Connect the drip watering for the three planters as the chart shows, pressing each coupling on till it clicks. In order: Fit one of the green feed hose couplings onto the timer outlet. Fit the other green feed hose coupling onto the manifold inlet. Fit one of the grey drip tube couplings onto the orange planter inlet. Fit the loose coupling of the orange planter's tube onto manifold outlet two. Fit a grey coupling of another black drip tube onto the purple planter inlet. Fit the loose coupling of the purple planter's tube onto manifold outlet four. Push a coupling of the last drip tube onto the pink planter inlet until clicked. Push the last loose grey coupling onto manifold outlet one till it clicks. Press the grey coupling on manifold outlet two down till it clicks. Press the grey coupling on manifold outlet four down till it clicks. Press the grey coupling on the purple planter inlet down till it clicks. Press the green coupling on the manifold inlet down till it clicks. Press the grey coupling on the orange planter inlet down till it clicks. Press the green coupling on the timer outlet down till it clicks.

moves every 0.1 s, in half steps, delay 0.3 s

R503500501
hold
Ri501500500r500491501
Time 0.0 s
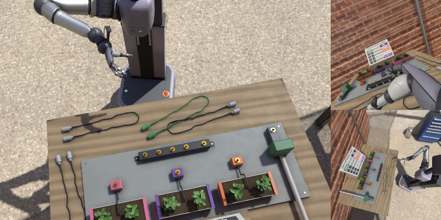C564 R462786447594527479477503403081t513490603i518589604m503590605r489590602e364771519

Rm501500500r500464495
Ri502500500m502500500r502447473
Rr502458456
hold
R502498499
Rr500499494
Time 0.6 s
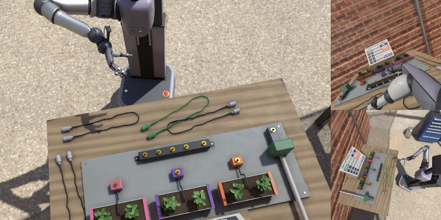C564 R462786447594527479477503403081t513490603i519589604m504590605r489552595e364771519

Rr500500496
R502496499
R502484499e500486500
R503468501r500500499e500468500
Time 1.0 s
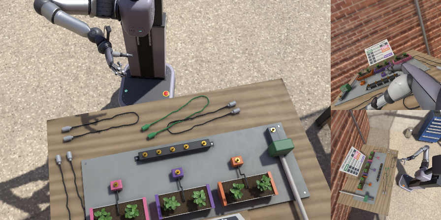C564 R462786447594527479477503403081t513489603i520589604m505590605r491533559e364771519

R503450501e500450500
R503434501e501436502
R503424501e501430504
R502426499e501430504
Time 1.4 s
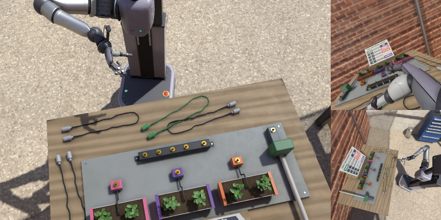C564 R462784447594527479477503403081t513489603i520589604m505590605r491534556e364769519

R502432499e501436502
R502436499e501438502
R503440501e500442500
R503440501e500442500
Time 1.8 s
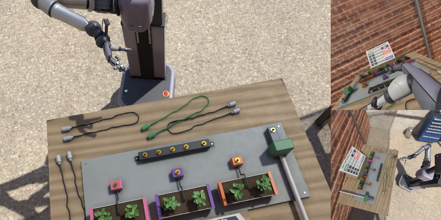C564 R462774447594527479477503403081t513489603i520589604m505590605r491534556e364759520

R503442501e500442500
R503442501e500442500
R502448499e499446498
R503460501e499456496
